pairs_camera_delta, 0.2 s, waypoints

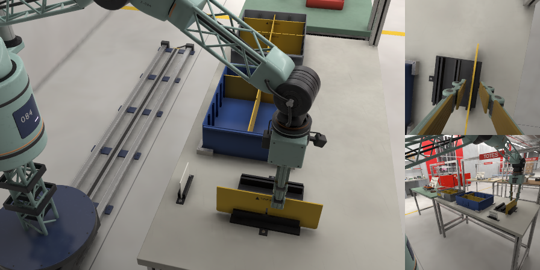R 206 160 1132, 0 75 66, -24 64 -73, 40. Camera 985, -1 -76 -65

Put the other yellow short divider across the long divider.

position x=+0 y=+12 z=+12 rotation rx=-0.8 ry=+0.4 rz=-0.4
